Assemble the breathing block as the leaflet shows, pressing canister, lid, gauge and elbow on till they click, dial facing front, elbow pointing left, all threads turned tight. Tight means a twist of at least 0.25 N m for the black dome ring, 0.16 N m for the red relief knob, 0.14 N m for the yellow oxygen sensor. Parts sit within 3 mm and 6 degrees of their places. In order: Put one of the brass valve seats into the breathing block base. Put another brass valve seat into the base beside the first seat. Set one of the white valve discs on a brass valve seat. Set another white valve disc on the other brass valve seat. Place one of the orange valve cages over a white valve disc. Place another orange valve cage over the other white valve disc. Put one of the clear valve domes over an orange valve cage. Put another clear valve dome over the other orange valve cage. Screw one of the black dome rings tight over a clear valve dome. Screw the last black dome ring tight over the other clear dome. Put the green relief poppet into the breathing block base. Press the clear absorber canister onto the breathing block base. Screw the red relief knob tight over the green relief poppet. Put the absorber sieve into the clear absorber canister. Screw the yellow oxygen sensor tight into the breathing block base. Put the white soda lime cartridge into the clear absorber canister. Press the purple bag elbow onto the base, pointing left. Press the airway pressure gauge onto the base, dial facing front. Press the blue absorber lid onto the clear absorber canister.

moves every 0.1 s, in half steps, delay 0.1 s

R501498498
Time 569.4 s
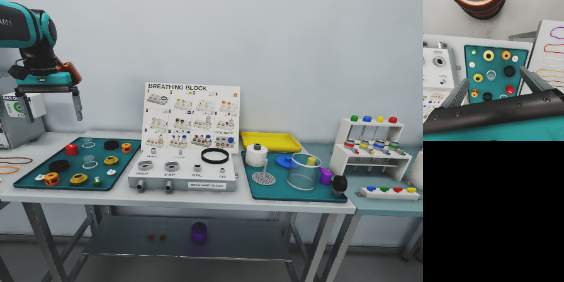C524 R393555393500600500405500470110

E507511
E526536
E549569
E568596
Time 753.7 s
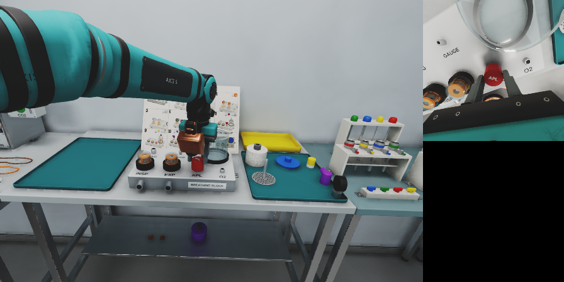C524 R495588400500600500598500481041

R498498498500500500510
hold
hold
R500496498502498500500
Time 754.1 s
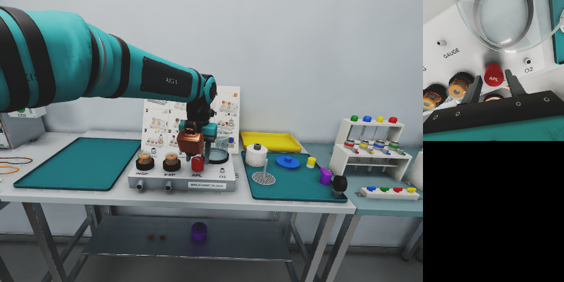C524 R494589400500600499598500480051

R500496498502474500500
R500496498502430500500
R500496498500390500500
R498496496500364500500
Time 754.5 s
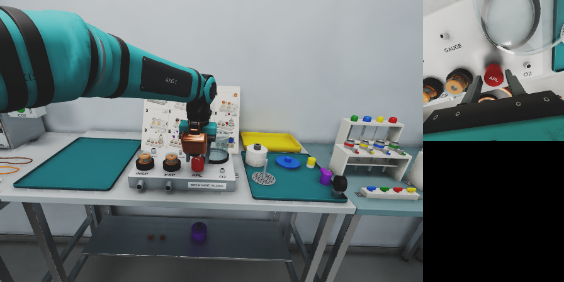C524 R495588400500600500600500501051

R498496498500356500500
R499498498500354500500
R499498497501352498500
R500498497501352498500
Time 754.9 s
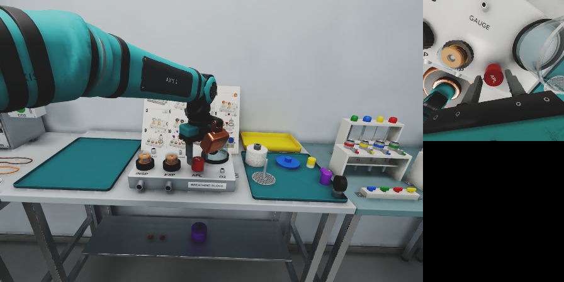C524 R495588400500600500570500572051

R498496497502352499500
R499496498500352500500
R499496498500352500500
R500496498500352500500
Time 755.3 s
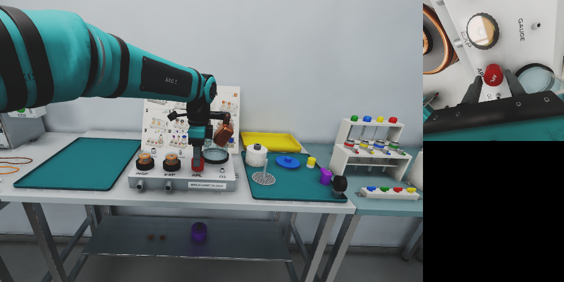C524 R495588400500600500494500600051

R498496498500352500500
R499496497500352500500
R498498496500352500500
R499498499500352500500
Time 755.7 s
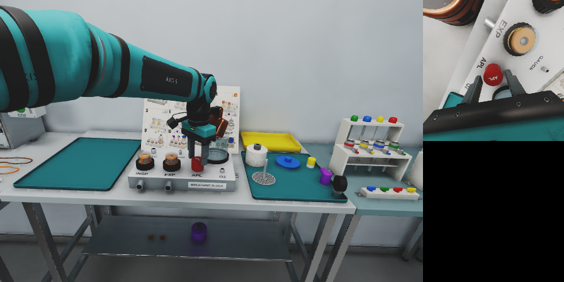C524 R495588400500600499423500563051

R499496498502352499500
R499496498502352499500
R499496496500352500500
R498498496500352500500
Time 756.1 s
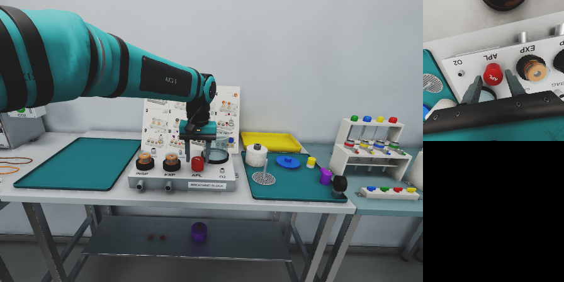C524 R495588400501600500401501486051

R499498498500352500500
R499498497500352500500
R500496497500354500500
R499496498498354501500
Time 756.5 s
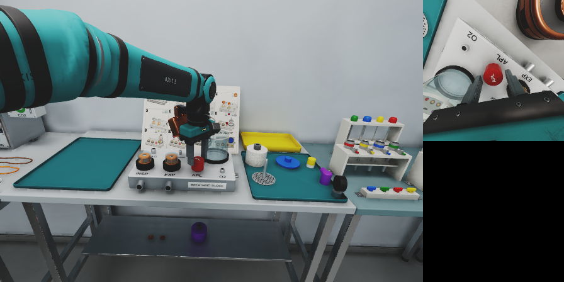C524 R495588400500600500443501418051

R499496498498378501500
R499498498500420500500
R500498498500462500500
hold
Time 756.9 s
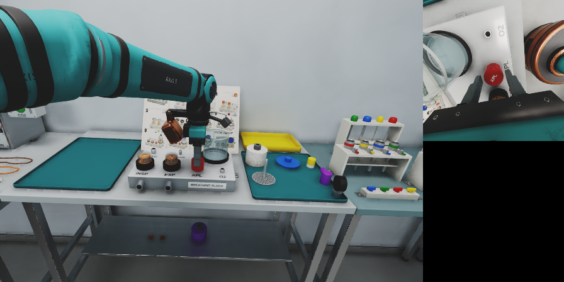C524 R495588400500600500502500400051

hold
hold
R498496498500500500485
hold
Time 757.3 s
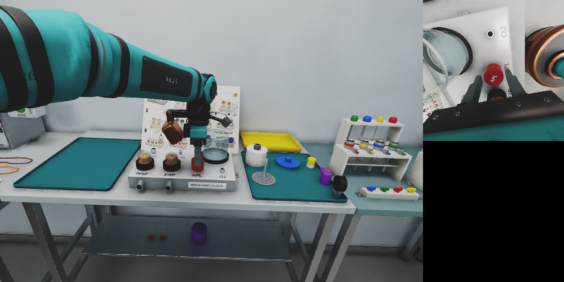C524 R495588400500600500505500400051

hold
hold
R498496498500508500500
R498496498500546500495
R498498498500590500500
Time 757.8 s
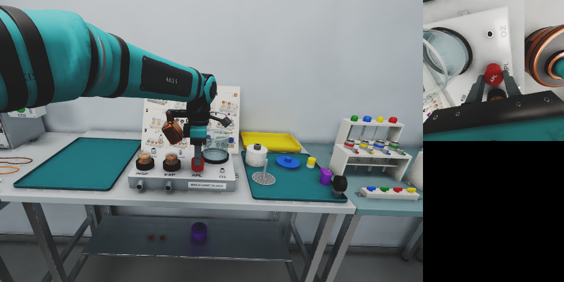C524 R495588400500600500505500400040

R498498498500626500500
R498498498500640500500
R499498498500646500500
R499498498500648500500
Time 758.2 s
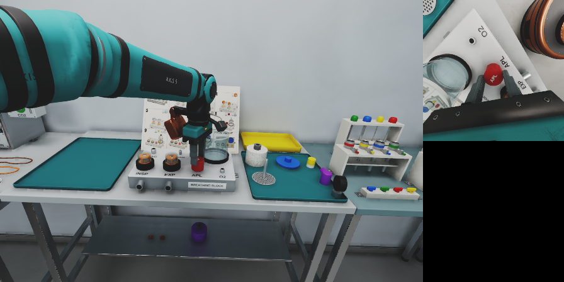C524 R495588400500600500449500414040

R499498499500648500500
R498498499500648500500
R499498497500648500500
R498498498500648500500
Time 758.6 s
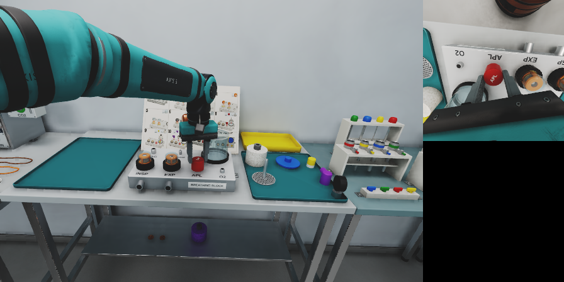C524 R495588400500600500402500478040

R498498498500648500500
R498498498500648500500
R497498499500648500500
R498498497500648500500
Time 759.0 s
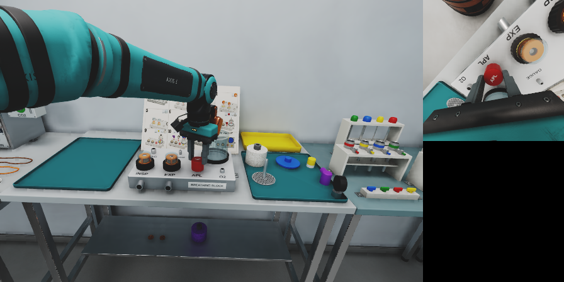C524 R495588400500600500418500557040

R497498497500648500500
R497498498500648500500
R496498499500648500500
R498498498500648500500
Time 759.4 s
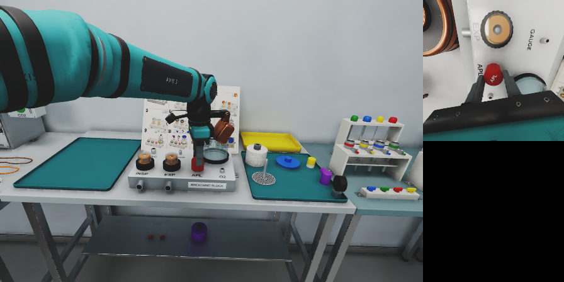C524 R495588400500600500486500599040

R498498498500648500500
R498498499500648500500
R497498499500648500500
R497498500500648500500
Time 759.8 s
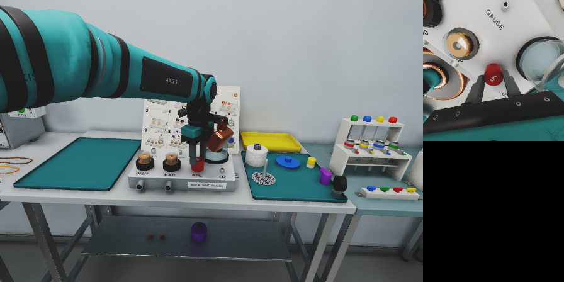C524 R495588400500600500564500577040

R498498499500648500500
R498498499500640500500
R498498499500602500500
R498498500500558500500
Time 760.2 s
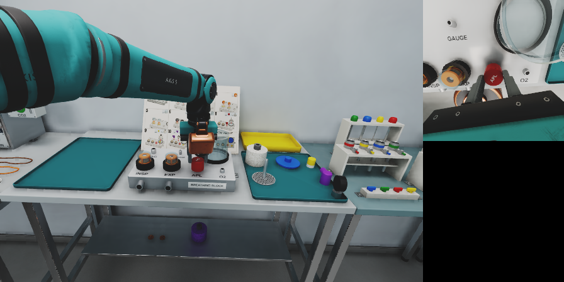C524 R495588400500600500600500506040

hold
hold
hold
hold
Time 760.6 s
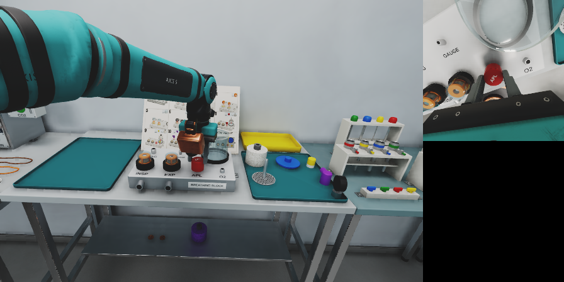C524 R495588400500600500598500481040

R498496498502498500511
hold
hold
R500496498500500500500
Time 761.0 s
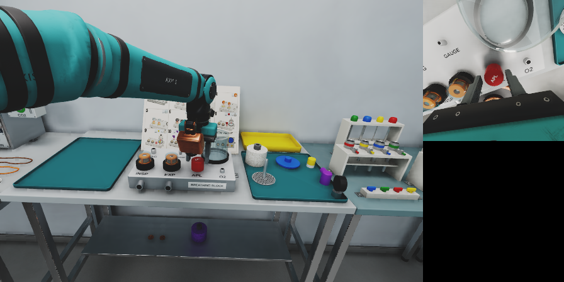C524 R494588400500600500598500481051

R500498498500476500500
R500498498500432500500
R499498496500390500500
R498496496500364500500
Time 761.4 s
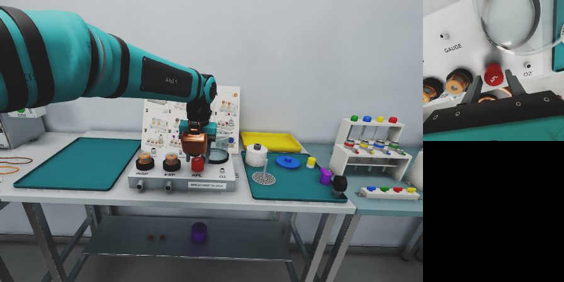C524 R495588400500600500600500501051

R498496498500356500500
R498496499500352500500
R498498499501352498500
R500498497501352498500
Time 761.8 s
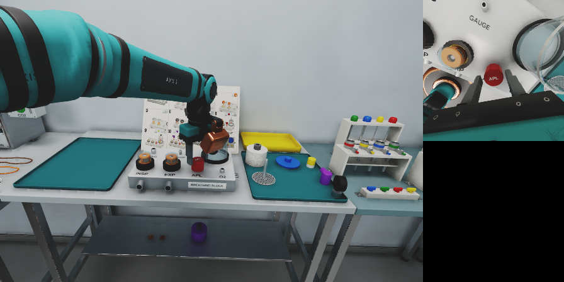C524 R495588400500600500569501572051

R499496496502352499500
R498496496500352500500
R499496498500352500500
R498498498500352500500
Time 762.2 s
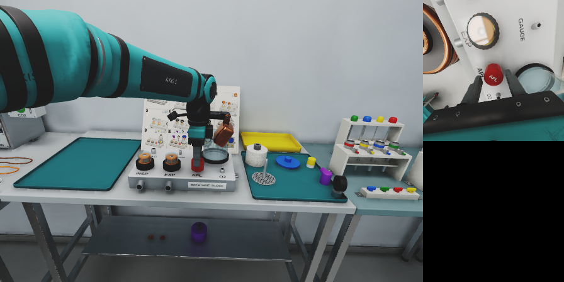C524 R495588400500600500494500600051

R498496498500352500500
R499496497500352500500
R499496497500352500500
R500498497500352500500
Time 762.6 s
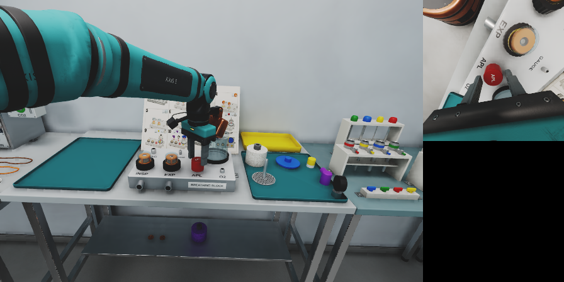C524 R494588400500600499423500563051

R499498498500352500500
R499498498500354500500
R500496498500354500500
R500496498500352500500
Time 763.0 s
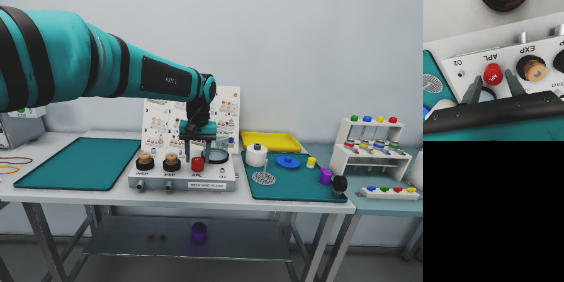C524 R495588400500600499401500486051

R499496498500352500500
R499496497499352502500
R500496497499352502500
R499498498500352500500
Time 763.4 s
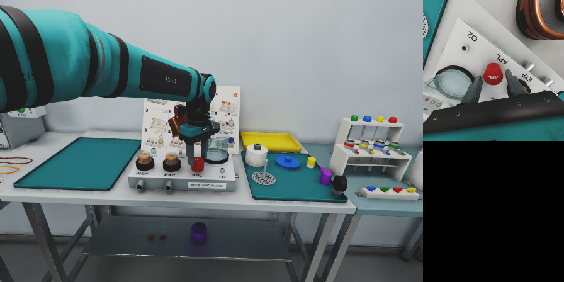C524 R495588400500600500443500418051

R499498498500376500500
R497498497500420500500
hold
hold
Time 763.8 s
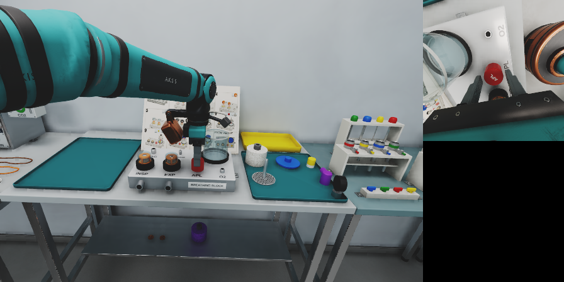C524 R495588400500600500503500400051

hold
R500496498
R500496498500500500484
hold
hold
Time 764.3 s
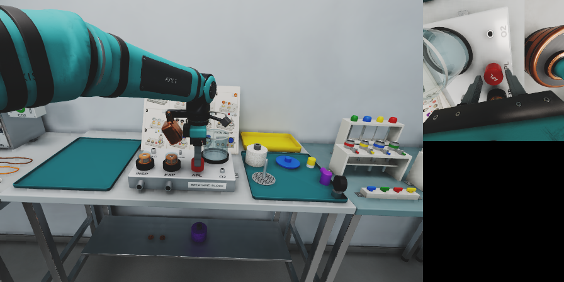C524 R495588400500600500506500400042

hold
R498498498500508500500
R498498498500544500494
R498498498500586500500
R498498498502620500500
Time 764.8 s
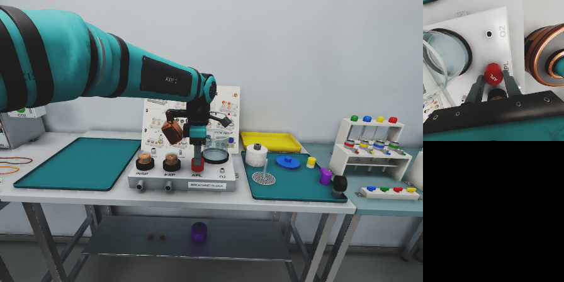C524 R495588400500600500500500400041

R498498498502636500500
R499498498502640499500
R499498498500640500500
R499498498500640500500
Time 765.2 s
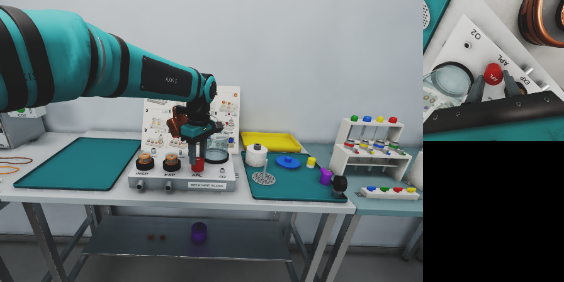C524 R495588400500600500435500424041

R498498499500642500500
R499498497503642499500
R499498498502642499500
R498498498502642500500
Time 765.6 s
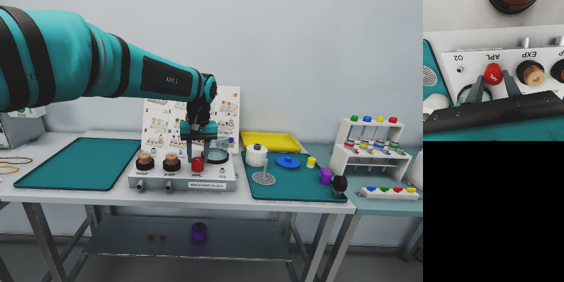C524 R495588400500600500400500492041

R498498498500642500500
R497498499500642500500
R496498497500640500500
R497498497500640500500
